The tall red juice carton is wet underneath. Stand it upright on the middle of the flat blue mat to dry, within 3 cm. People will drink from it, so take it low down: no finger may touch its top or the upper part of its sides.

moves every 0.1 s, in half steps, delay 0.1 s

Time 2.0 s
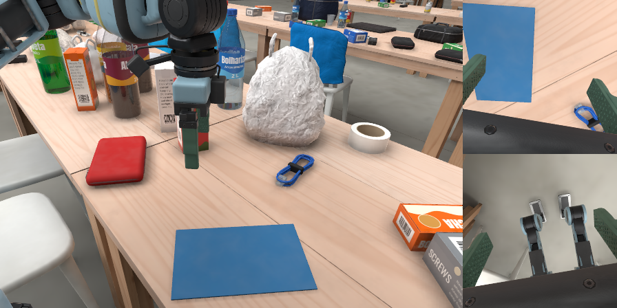C532 R473559255500600501492501400110e476517179 L488568363499600500507500600110e420513399

hold
L499502506502504500500
L496504515506508501500
L494508525511516502500
L494510536515522504500
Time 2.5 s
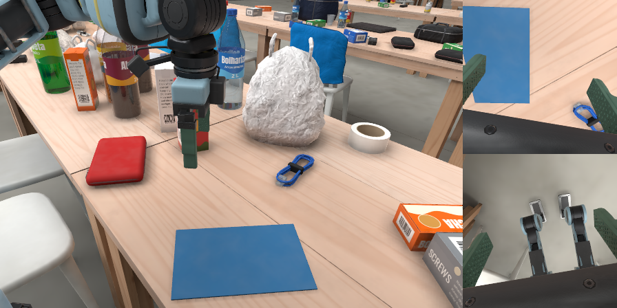C532 R473559255500600501492501400110e476517179 L487569366499600504514496599110e420514400

L491512544519528503500
L488512549521530503500
L488514549521532503500
L490514548521532505500e482502503
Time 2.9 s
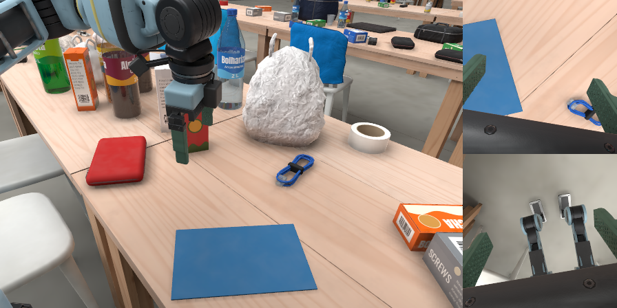C532 R473559255500600501492501400110e476517179 L485572376500598518535483592110e417520402

L490512548521530505500e477474498
L488510549521530503500e473466495
L488510547521532503500e471470495
L487512545521532505500
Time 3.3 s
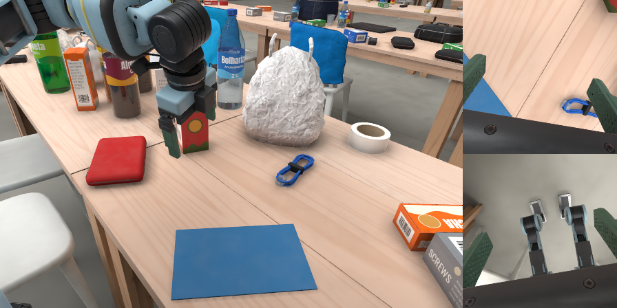C532 R473559255500600501492501400110e476517179 L483574386503594533556471578110e412514401

L487512545521530505500
L487512543521530503500
L487510543521532503500
L487510541521532503500
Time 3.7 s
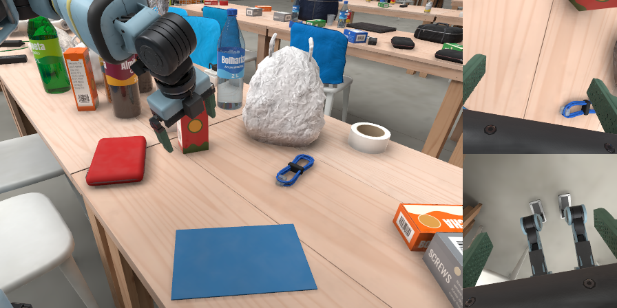C532 R473559255500600501492501400110e476517179 L481577396510589545573462557110e406507399

L487510541521530503500
L486512539521530503500
L488510537521532503500
L486510535521532505500
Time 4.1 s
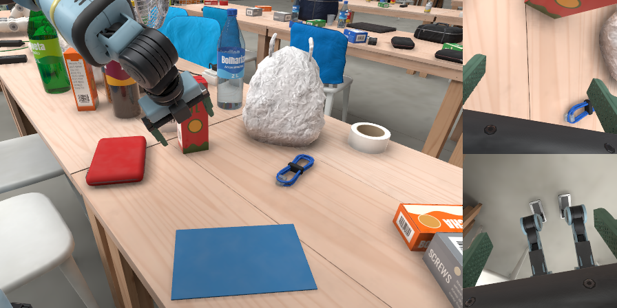C532 R473559255500600501492501400110e476517179 L478579403519582554583458536110e402502397

L486510535521532505500
L486512535521532503500
L486510535521530503500
L485510533521530503500
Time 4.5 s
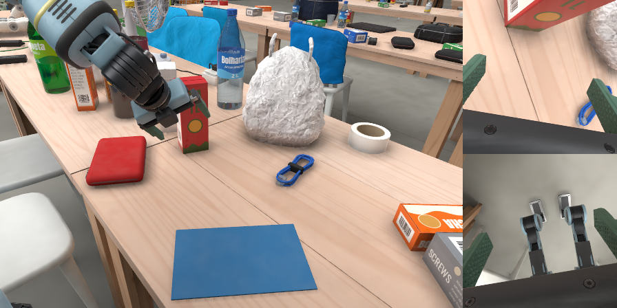C532 R473559255500600501492501400110e476517179 L475582411531574560590456508110e397497394

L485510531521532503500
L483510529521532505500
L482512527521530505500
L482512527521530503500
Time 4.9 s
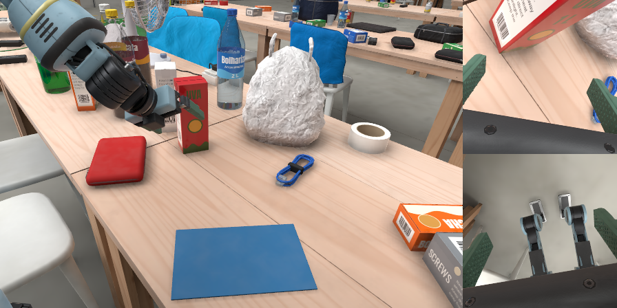C532 R473559255500600501492501400110e476517179 L472584417543566562589460480110e393494392

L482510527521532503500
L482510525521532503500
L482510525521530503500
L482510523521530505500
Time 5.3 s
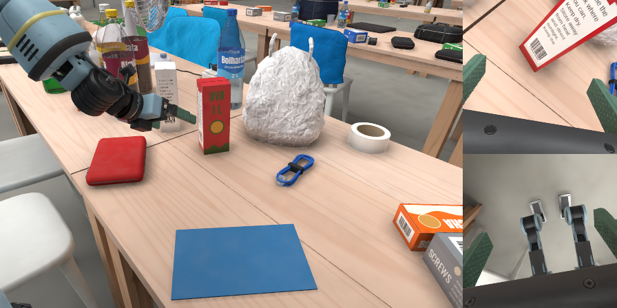C532 R473559255500600501492501400110e476517179 L468587423558556559581467451110e386497391

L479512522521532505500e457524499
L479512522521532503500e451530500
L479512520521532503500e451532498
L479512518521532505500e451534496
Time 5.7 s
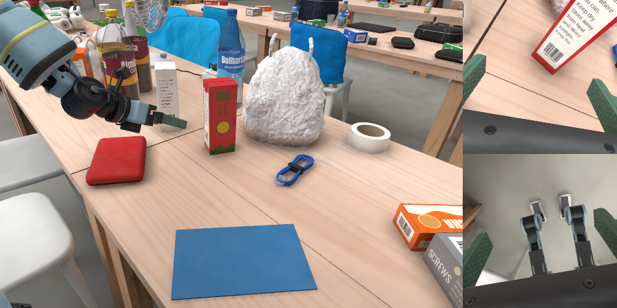C532 R473559255500600501492501400110e476517179 L463589428570549552567478429110e376502391

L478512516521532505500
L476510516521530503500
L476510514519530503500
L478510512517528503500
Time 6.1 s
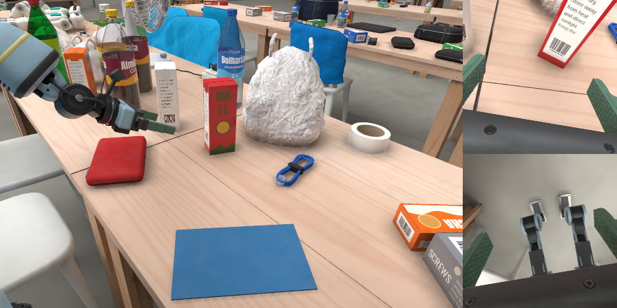C532 R473559255500600501492501400110e476517179 L458591431580544541549492413110e364513389

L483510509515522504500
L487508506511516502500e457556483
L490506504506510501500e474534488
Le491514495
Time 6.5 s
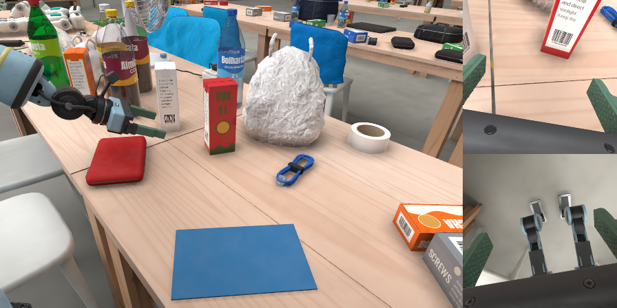C532 R473559255500600501492501400110e476516179 L455593433584542534538500407110e354524386

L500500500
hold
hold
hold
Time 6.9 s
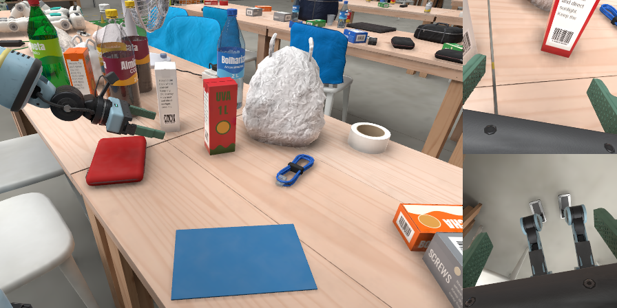C532 R473559255500600501492501400110e476517179 L455593433584542534538500407110e354525386

L517502503e518492513
L536506506500502500500e541482527
L558514508
L573516512500502500500
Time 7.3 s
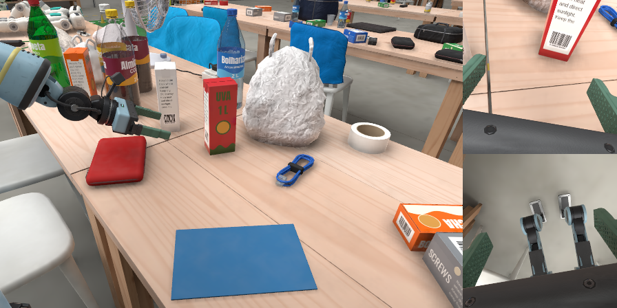C532 R473559255500600501492501400110e476517179 L462595434584542533537500407110e362523391

L586518514500502500500
L592520517500502500500
L592520515500504500500
L586518514
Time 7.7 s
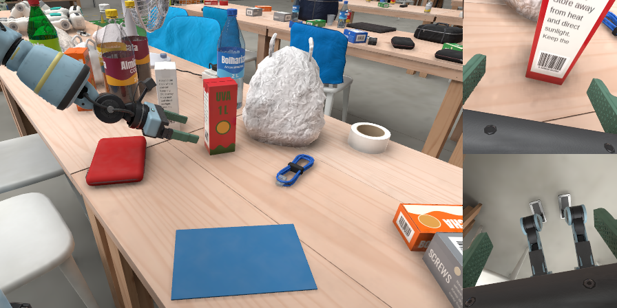C532 R473559255500600501492501400110e476517179 L481599437585542531534499406110e379526399

L573516514
L563516512500502502500
L550512510
L540512509
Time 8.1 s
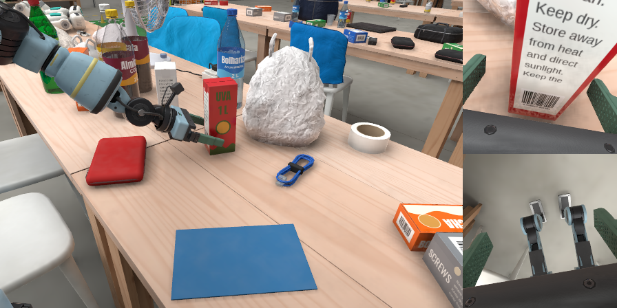C532 R473559255500600501492501400110e476517179 L495602439585543530533500406110e392530403

L530510507
L521506505
L509504505
L502502502
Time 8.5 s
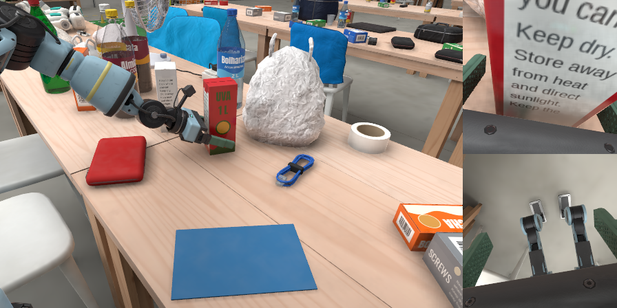C532 R473559255500600501492501400110e476517179 L500604441585543530533500406110e396532404

hold
L500500500500500498460
L500500500500500500460
L500500500500500500460
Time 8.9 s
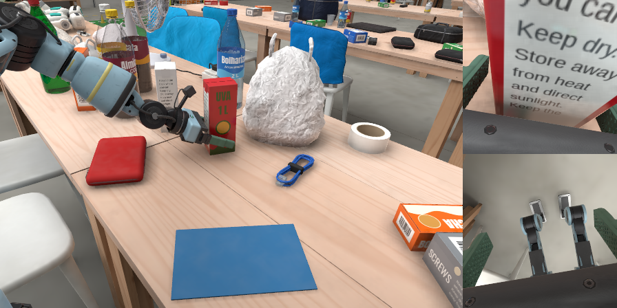C532 R473559255500600501492501400110e476517179 L500604441586542530533500406097e396533404

L500500500500500500460
L500498500500500500460
L500498500500500500460
L500496500500500500490
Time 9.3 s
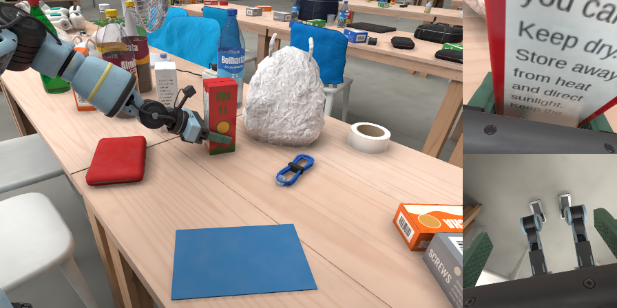C532 R473559256500600501492501400110e476517179 L500604441586542529533500406060e396533404

L500486500500500500490
L500472500502500500490
L498458502
L498456500
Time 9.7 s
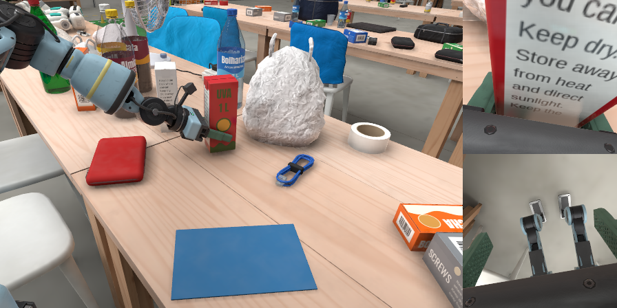C532 R473559256500600501492501400110e476517179 L500600441585543530533500405060e395530403

L498464498
L498482498500500498500
hold
hold
